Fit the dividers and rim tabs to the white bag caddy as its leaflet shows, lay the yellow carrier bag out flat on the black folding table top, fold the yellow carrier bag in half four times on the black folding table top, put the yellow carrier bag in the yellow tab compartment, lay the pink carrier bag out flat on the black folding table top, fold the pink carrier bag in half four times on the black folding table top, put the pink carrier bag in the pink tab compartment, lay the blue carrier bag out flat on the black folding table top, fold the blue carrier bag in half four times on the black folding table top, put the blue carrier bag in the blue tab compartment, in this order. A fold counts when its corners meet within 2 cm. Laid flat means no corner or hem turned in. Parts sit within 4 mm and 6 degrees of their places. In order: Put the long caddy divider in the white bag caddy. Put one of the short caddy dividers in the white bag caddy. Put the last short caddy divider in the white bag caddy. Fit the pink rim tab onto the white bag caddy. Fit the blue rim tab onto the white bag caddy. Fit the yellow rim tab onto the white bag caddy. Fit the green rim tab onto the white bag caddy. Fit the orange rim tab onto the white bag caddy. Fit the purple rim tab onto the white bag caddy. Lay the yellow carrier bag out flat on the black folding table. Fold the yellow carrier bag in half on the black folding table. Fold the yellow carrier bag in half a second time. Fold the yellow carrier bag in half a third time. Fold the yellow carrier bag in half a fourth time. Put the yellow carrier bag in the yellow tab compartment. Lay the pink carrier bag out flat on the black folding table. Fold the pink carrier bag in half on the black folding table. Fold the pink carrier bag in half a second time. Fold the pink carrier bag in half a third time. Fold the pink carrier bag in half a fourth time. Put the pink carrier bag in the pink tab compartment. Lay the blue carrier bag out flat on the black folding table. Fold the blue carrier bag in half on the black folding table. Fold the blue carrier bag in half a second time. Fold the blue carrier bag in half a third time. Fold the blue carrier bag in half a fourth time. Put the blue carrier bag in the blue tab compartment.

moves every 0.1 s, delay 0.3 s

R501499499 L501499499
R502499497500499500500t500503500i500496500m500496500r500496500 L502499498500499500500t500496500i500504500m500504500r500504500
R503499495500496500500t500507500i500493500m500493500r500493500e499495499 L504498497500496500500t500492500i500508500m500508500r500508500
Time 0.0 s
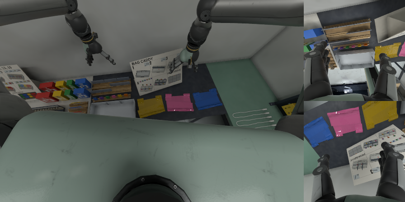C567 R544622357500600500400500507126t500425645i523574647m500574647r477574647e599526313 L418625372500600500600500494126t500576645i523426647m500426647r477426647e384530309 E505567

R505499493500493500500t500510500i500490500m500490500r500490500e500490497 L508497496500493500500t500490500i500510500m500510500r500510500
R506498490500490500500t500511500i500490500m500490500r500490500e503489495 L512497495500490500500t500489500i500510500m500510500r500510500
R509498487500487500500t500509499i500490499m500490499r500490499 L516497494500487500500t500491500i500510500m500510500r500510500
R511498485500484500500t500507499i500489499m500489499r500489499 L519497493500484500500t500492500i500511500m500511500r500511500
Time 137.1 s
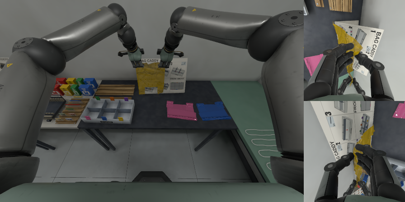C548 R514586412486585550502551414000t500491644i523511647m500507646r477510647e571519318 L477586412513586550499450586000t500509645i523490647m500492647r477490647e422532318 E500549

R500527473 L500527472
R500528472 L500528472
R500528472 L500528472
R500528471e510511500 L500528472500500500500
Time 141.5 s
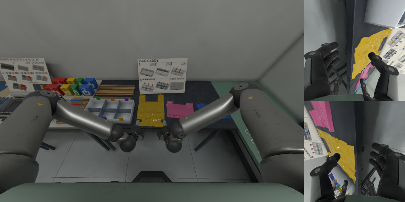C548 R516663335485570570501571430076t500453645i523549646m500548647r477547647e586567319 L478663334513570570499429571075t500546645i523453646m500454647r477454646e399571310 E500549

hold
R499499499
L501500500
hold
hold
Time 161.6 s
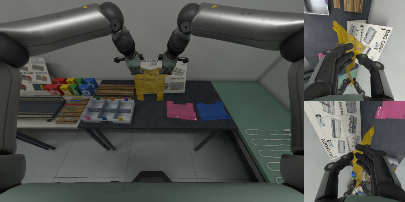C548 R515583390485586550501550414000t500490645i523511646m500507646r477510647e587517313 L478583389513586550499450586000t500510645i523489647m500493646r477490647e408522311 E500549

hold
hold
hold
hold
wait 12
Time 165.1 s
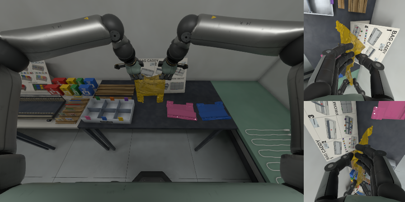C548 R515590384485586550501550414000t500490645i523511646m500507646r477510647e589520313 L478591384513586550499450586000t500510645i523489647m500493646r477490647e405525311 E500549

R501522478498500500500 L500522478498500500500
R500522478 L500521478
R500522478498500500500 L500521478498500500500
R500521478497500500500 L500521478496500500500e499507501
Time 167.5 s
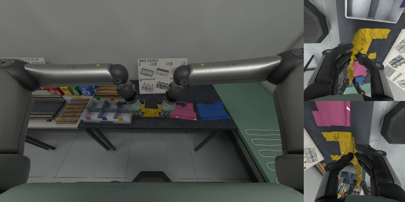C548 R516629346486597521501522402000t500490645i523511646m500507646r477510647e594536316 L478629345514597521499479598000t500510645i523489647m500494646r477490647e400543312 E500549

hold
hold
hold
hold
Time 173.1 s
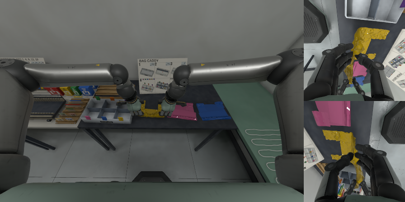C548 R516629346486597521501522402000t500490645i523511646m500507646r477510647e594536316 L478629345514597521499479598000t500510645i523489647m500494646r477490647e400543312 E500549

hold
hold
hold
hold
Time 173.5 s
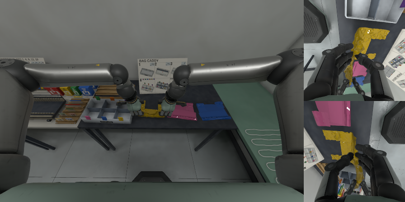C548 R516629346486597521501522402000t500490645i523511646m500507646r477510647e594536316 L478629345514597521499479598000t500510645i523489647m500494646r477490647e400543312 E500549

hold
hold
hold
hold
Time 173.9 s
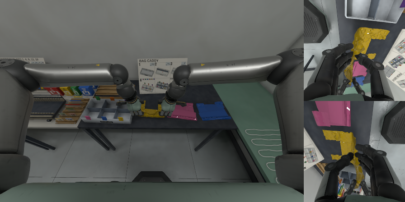C548 R516629346486597521501522402000t500490645i523511646m500507646r477510647e594536316 L478629345514597521499479598000t500510645i523489647m500494646r477490647e400543312 E500549

hold
hold
hold
R501498500499500500500 L500497500
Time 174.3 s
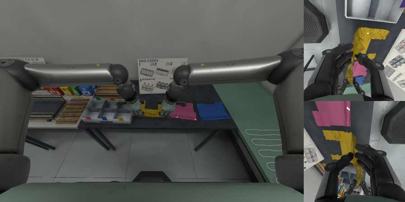C548 R516629346486597521501522402000t500490645i523511646m500507646r477510647e594536316 L478629345514597521499479598000t500510645i523489647m500494646r477490647e400543312 E500549

R501497501 L500496501499500500500
R500497502499500500500 L500496503
R500497503498500500500 L500497505499500500500
R500497505 L500498507499500500500
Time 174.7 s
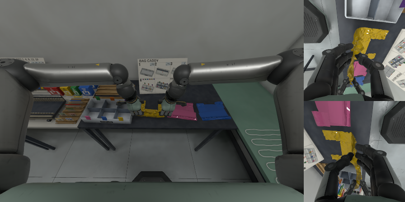C548 R516628346486597520501521402000t500490645i523511646m500507646r477510647e594536316 L478629345514597520499480598000t500510645i523489647m500494646r477490647e400543312 E500549

R501498507499500500500 L500499508498500500500
R501499510496500500500 L501499511496500500500e509498504
R500500513493500500500 L501499514493500500500e513491505
R500500518492500500500 L501500519492500500500e516489506
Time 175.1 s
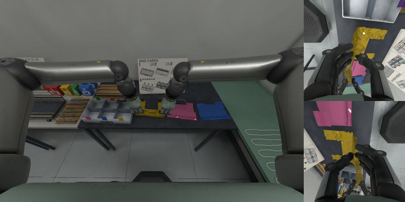C548 R516627348486597518501519402000t500490645i523511646m500507646r477510647e594536316 L478628348514597518499482598000t500510645i523489647m500494646r477490647e400542312 E500549

R501500522491500500500 L500500523492500500500e519492507
R501500522492500500500 L500500522492500500500
R500502520493500500500 L500502521492500500500
R500505519493500500500 L500505520493500500500
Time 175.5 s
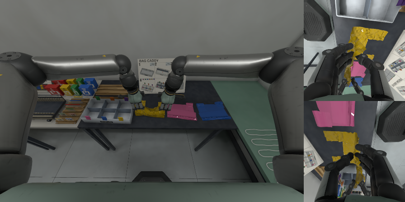C548 R516628355486599508502508400000t500490645i523511646m500507646r477510647e590536318 L479628356514599508499492600000t500510645i523489647m500494646r477490647e405539314 E500549

R500509518493500500500 L500508519494500500500
R500511517494500500500 L500511517494499500500e527514509
R500512516495500500500 L500513516494499500500e531515508
R501513515496500500500 L500514515495500500500
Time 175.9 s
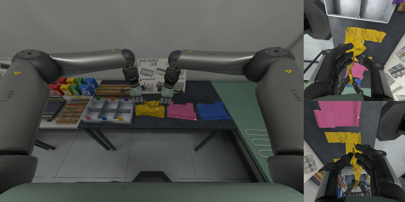C548 R516629363486599497502497400000t500490645i523511646m500507646r477510647e582537321 L478629364514599497499503600000t500510645i523489647m500494646r477490647e415539318 E500549

R501514513496500500500 L500514514497500501500
R501513513497500499500 L500514513498500501500
R500515511498500499500 L500516512497500500500
R500516512499500500500 L500516513
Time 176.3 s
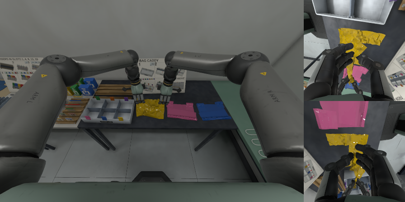C548 R516635370486598488502488401000t500490645i523511646m500507646r477510647e571541323 L478635372514598488498512599000t500510645i523489647m500494646r477490647e426544321 E500549

R501516512 L500516512
R501516511 L500517512
R500516510 L500517511
R500517510502500500500 L500516511502500500500
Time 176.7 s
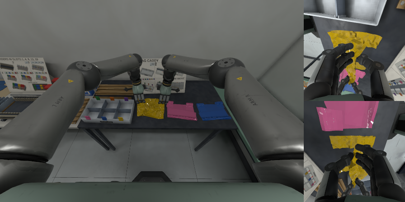C548 R516642376487598484502484401000t500490645i523511646m500507646r477510647e560547324 L478642378514598484498516599000t500510645i523489647m500494646r477490647e441550322 E500549

R500516509503500500500 L500515510503500500500
R500515508503500500500 L499515508503499500500
R500515507503500499500 L499515508503499500500
R500514507503500499500 L499515507503500500500e495505500
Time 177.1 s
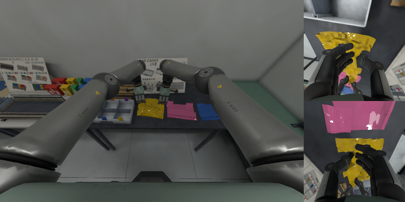C548 R516650383486598485502485401000t500490645i523511646m500507646r477510647e549554324 L478651385514598485499515599000t500510645i523489647m500494646r477490647e456559321 E500549

R500513506503500500500 L499513504504500500500e496506500
R501508502 L498507501
hold
hold
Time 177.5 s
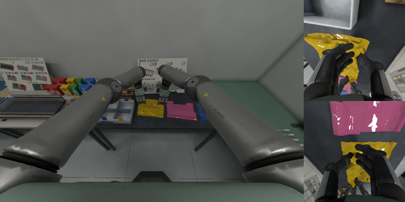C548 R516656387487598488502488401000t500490645i523511646m500507646r477510647e541562322 L479657389514598488498512599000t500510645i523489647m500494646r477490647e458564320 E500549

hold
hold
R500499497
hold
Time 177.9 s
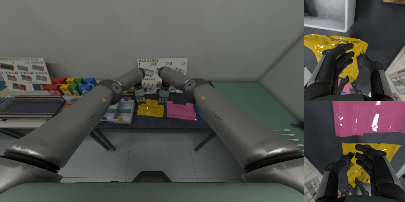C548 R516659388487599490502490401000t500490645i523511646m500507646r477510647e540564321 L478659390514599491498510600000t500510645i523489647m500494646r477490647e458566319 E500549

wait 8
Rt500499500i500498500m500502501 Lt500501500i500502500m500499500
Rt500495500i500502500m500506501r500503500 L500499497t500505500i500499500m500493501r500497500
R501498497501500500500t500490500i500505500m500511501r500506500 L500499498t500509499i500495500m500488500r500494500
R501498499502500500500t500489500i500509500m500512500r500510500 L500499500501500500500t500511499i500491500m500487500r500490500
R501498500503500500500t500488500i500511500m500512500r500511500 L499498501503500500500t500512500i500489500m500488500r500489500
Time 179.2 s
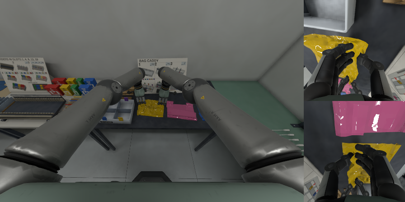C548 R516659388487599490502490401000t500490645i523511646m500507646r477510647e540564321 L478659390514599491498510600000t500510645i523489647m500494646r477490647e458566319 E500549

R500499502504500500500t500489500i500511500m500510500r500511500 L499498503504500500500t500511500i500489500m500490500r500489500
R500498504505500500500 L499498505505500500500e498499502
R501498504505500500500 L500498505505500500500e496498501
R501496504505500500500t500498500 L499496505505500500500e495497501
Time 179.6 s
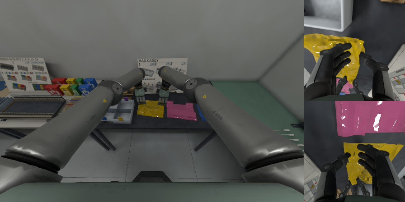C548 R516659389487599492502492400021t500480645i523518646m500519647r477518647e541564322 L478659391514599492498508600021t500520645i523482646m500481646r477482647e458566319 E500549

R501490501504500500500 L499490501504500500500e494493503
R501483499503501500500 L500483498503500500500
R501480498503501500500 L500479497503500500500
R500482496502500500500 L499481496502500500500
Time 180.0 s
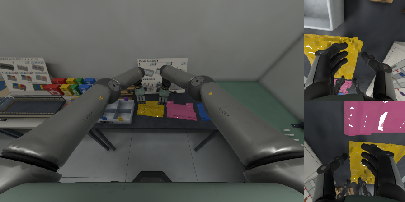C548 R516659392487599498502499400035t500473645i523525646m500525647r477525647e545562323 L478659395514599498498502600034t500527645i523475647m500475646r477475647e456564320 E500549

R500488493503500499500 L498489492503500501500
R499495489504500498500 L501495487504500502500
R498497484505500498500 L502496482505500502500
R496498478505500498500 L504497475505500502500
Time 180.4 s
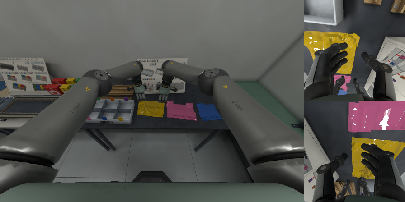C548 R516651393487599504501504400035t500473645i523525646m500526647r477525647e554555324 L478652396514599504498497600035t500527645i523475647m500475646r477475647e448556322 E500549

R495498471505500498500 L505497468505500502500
R494498466505500498500 L506498462505500502500
R493498462505500498500 L507498457505500502500
R493499462505500498500 L507498457505500502500
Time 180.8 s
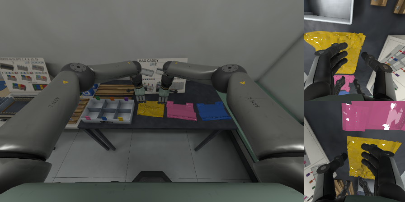C548 R515650387490599511501511401035t500473645i523525646m500526647r477525647e566552324 L479650389510599511498489599035t500527645i523475647m500475646r477475647e433551322 E500549

R496499475 L504499471
R499499491
L501500499
R500501500
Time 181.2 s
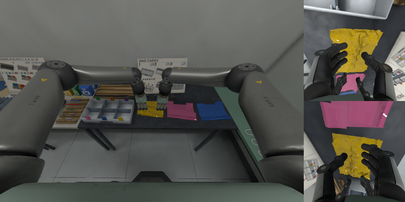C548 R512649372493598519502519402035t500473645i523525646m500526647r477525647e576551323 L482650372507598519498481598035t500527645i523475647m500475646r477475647e421548320 E500549

hold
hold
hold
L499499498
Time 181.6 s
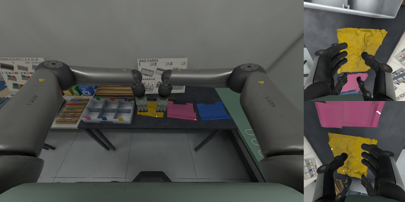C548 R512649370493598519502520402035t500473645i523525646m500526647r477525647e577551323 L483650369507598519499481598035t500527645i523474647m500475646r477475647e420548320 E500549

hold
hold
hold
R504499499 L511501519500501501500
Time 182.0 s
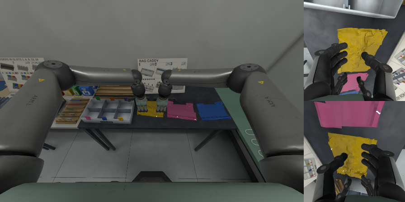C548 R512649370493598519502520402035t500473645i523525646m500526647r477525647e577551323 L483650369507598519499481598035t500527645i523474647m500475646r477475647e420548320 E500549

R508499499 L521503538500502502500
R511500500 L524504542500502503500
R512500499 L521505537501502503500
R510499498 L517506531501502503500
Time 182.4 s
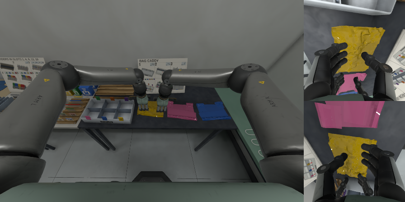C548 R513649370493598519502520402035t500473645i523525646m500526647r477525647e578551323 L484650373507598519499481598035t500527645i523474647m500475646r477475647e424549321 E500549

R509498498 L513506524501502503500
R509498499 L509507517
R509499499 L506507511501501501500
R505499499 L503509507
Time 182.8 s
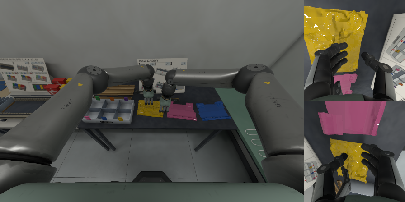C548 R517650370493598519502519402035t500473645i523525646m500526647r477525647e581550322 L493653391502598518504482598035t500527645i523474647m500475646r477475647e447554322 E500549

L502510504
R499499499 L500512502
L499511500
L500506499
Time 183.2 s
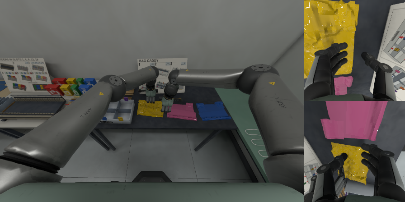C548 R521649370493598519502520402035t500473645i523525646m500526647r477525647e584550321 L496657396501598519505481598035t500527645i523474647m500475646r477475647e462560319 E500549

hold
hold
Lm500500501
Lr500499501
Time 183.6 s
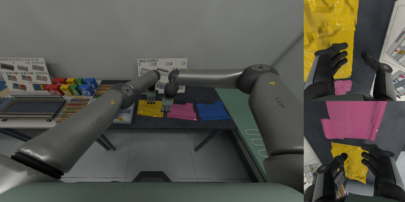C548 R521649370493598519502520402035t500473645i523525646m500526647r477525647e584550321 L497661398501598519505481598035t500527645i523475646m500475646r477475646e470567316 E500549

Li500499501
Lm500499501
Lr500498501
hold
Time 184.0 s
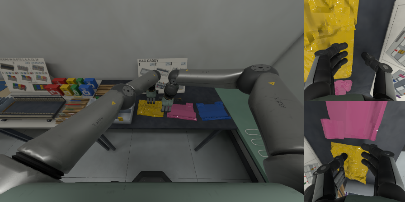C548 R521649370493598519502520402035t500473645i523525646m500526647r477525647e584550321 L497661398501598519505481598034t500527645i523475646m500475646r477475646e470567316 E500549

L498500496
Lm500498500r500498500
L499499497500501500500i500499500
L500498497500502500500
L501498497501502500500i500499500
L501499498501502500500
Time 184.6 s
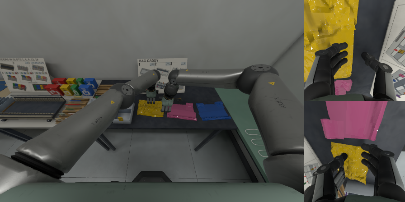C548 R521649370493598519502519402035t500473645i523525646m500526647r477525647e584550321 L497660398501598519505481598035t500527645i523475647m500475647r477475647e470567316 E500549

L501499497500503500500m500501500r500501500
L502500497500503500500i500501500
L502500497500502500500
L502500497500502500500
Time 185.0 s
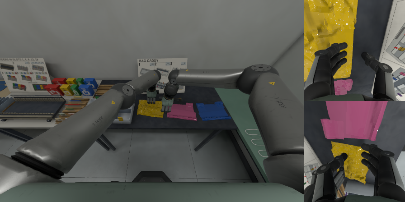C548 R521649370493598519502519402035t500473645i523525646m500526647r477525647e584550321 L498660398502598519508481598036t500527645i523474647m500474647r477474647e471567315 E500549

L500500497
hold
hold
hold
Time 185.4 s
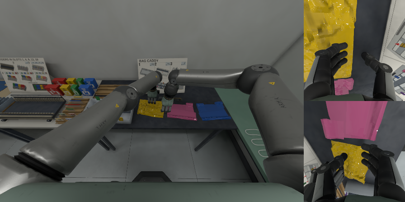C548 R521649370493598519502520402035t500473645i523525646m500526647r477525647e584550321 L499660398502598519512481598035t500527645i523475647m500475647r477475647e473568314 E500549

L498492497i500499500e492490505
L499486497e488483507
L498484497e491486505
L497488495500500499500e491492504
L493490492500498498500e478489508
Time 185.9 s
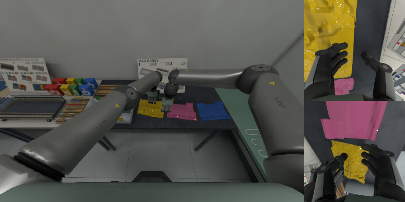C548 R521649370493598519502519402035t500473645i523525646m500526647r477525647e584550321 L500660398502598518513481597035t500527645i523475647m500475647r477475647e472566315 E500549

L490492486500496498500
L486493480500496498500
L482493475500497498500
L478494469500496497500
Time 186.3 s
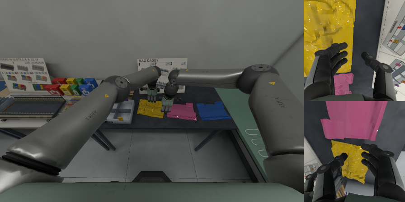C548 R521649370493598519502519402035t500473645i523525646m500526647r477525647e584550321 L499655397503598519511481598035t500527645i523474647m500475647r477475647e464559319 E500549

L475495463499496497500
L471497458499496497500
L472498460499497498500
L482499473
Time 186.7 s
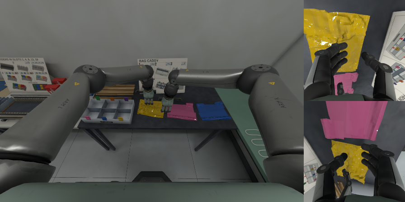C548 R521649370493598519502519402035t500473645i523525646m500526647r477525647e584550321 L492652387505598520504480598035t500527645i523474647m500475647r477475647e440552322 E500549

L495499490
L501500498500500500500
hold
hold
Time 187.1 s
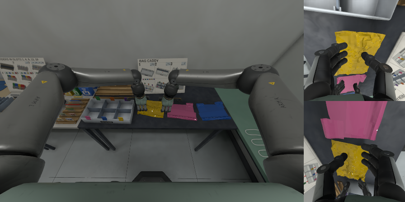C548 R521649370493598519502520402035t500473645i523525646m500526647r477525647e585550321 L482651372507598520499480598035t500527645i523474647m500475647r477475647e420550320 E500549

hold
hold
L499500499
L499500500
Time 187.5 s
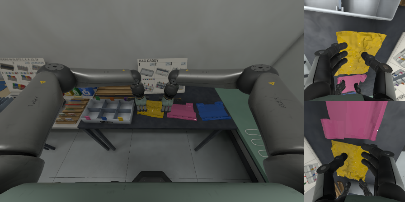C548 R521650370493598519502519402035t500473645i523525646m500526647r477525647e584550321 L482651372507598520499480598035t500527645i523474647m500475647r477475647e419550320 E500549

hold
hold
hold
R484508493500501498500 L497506497500499502500
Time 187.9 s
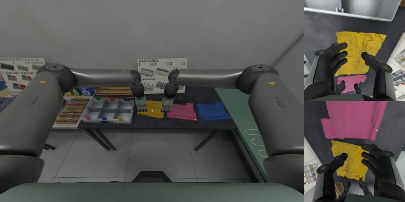C548 R521649370493598519502519402035t500473645i523525646m500526647r477525647e584550321 L481652372507598520499480598035t500527645i523474647m500475647r477475647e419550320 E500549

R469516488500501496500 L495513496500499504500
R470518489500501495500 L495515497500499505500
R482515494500501496500 L497513498500499504500
R492514496 L500513498
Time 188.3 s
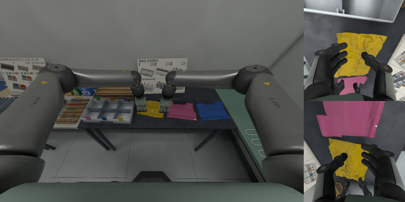C548 R518651369494598519501519402035t500473645i523525646m500526647r477525647e581551322 L481653372506598520499480598035t500527645i523474647m500475647r477475647e420551320 E500549

R498512498501500499500 L500512498
R500509498 L500509499
R500505499 L500505499
L500503499
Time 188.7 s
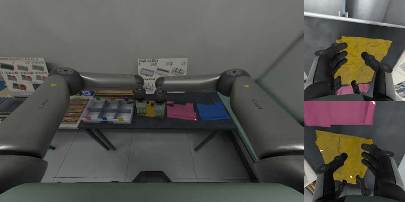C548 R510659366500598519501519402035t500473645i523525646m500526647r477525647e570556324 L480660371500598519499481598035t500527645i523474647m500475647r477475647e424554321 E500549

R500500500 L500500500
R500492501500500500500r500503501 L500491501m500498501
R501484503 L500483502501501500500r500498501
R502483505503500500500r500501500 L501484502502507499500m500499500r500499500
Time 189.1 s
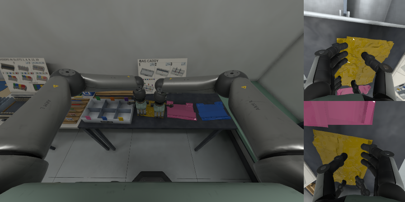C548 R509660366500598520502520402034t500473645i523525646m500524646r477524646e569558325 L480661371500598519499481598034t500527645i523475646m500476646r477476646e424556322 E500549

R504488508505500500500 L501490503502513499500
R508494517506500500500 L500496505503516498500e493494499
R512496527507500500500 L502498508503518498500
R514497531507500500500 L503498509503518498500
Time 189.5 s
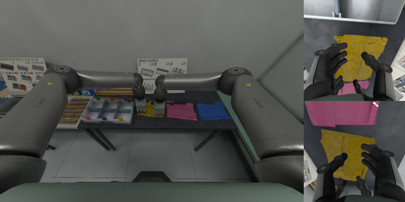C548 R510655368500598522502522402035t500473645i523525646m500525647r477526647e570554324 L480656372502598521506479598035t500527645i523474647m500474647r477474647e423553321 E500549

R515497531507500500500 L503497510503518498500
R514498527508500500500 L503497511503518498500
R511499522508500500500e503499500 L504498512504518497500
R506500512506500500500 L504498511504518497500
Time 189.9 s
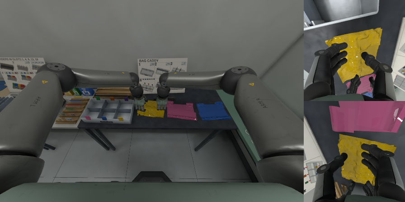C548 R515654380500595531502531405035t500473645i523525646m500525647r477526647e573554323 L481655376511597523531475592035t500527645i523474647m500474647r477474647e420550320 E500549

R502501504504500500500 L504498512503518498500
R501504501503500500500 L504498512503518498500
R501509499 L504499510503518498500
R500513498501500500500 L503499509504518498500e506499501
